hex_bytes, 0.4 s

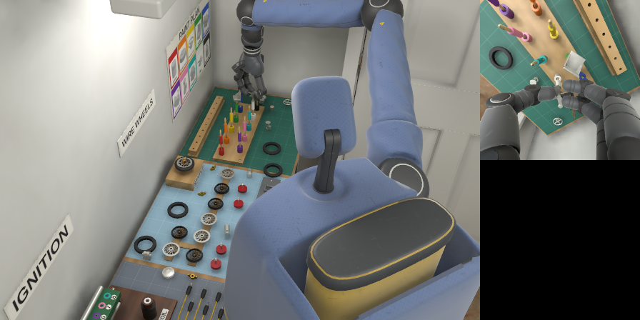R 50 1137 1653, 0 100 0, -58 0 81, 9, tips 0 -18 159, 15 13 160, -15 14 160. Base. Camera 1249, 1 66 75, 100 -1 0

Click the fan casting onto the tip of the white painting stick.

8097BE7F37EC7F481CF9480080780A8008008008007E57FC800800800
